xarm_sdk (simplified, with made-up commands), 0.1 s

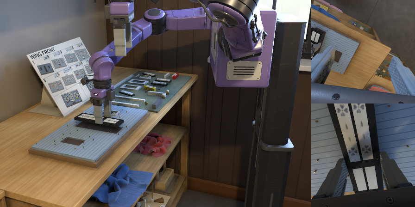R 538 56 67, 2 4 -100, -29 -96 -5, 57. L 402 302 395, 0 0 -100, 0 100 0, 94. Base. Camera 235 1227 600, 8 -93 -37, -100 -8 -1
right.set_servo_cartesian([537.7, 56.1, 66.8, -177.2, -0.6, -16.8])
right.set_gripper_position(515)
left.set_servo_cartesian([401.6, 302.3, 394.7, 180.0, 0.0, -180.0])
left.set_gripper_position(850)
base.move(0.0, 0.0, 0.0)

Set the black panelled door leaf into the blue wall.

right.set_servo_cartesian([543.0, 63.3, 55.4, -177.0, -1.1, -16.8])
right.set_gripper_position(425)
left.set_servo_cartesian([401.3, 301.2, 395.0, 180.0, 0.0, -180.0])
base.move(0.2, 0.0, 0.0)
